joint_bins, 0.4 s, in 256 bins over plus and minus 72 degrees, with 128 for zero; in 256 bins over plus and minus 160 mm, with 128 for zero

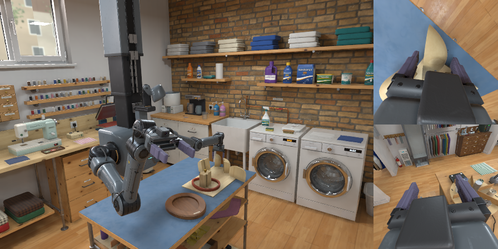R joints 66 15 2 97 -10 -86 8, 684 -376 636, 95 -24 -21, -22 -97 10, 94. L joints 6 60 77 30 24 -89 10, 50 918 77, -9 3 -100, 89 46 -7, 80. Torso joints 406. Base. Camera 1154 -928 903, -60 76 -23, 79 61 -3

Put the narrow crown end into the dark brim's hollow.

128 128 128 128 128 128 128 255 130 132 131 112 120 141 133 109 128 128 128 128
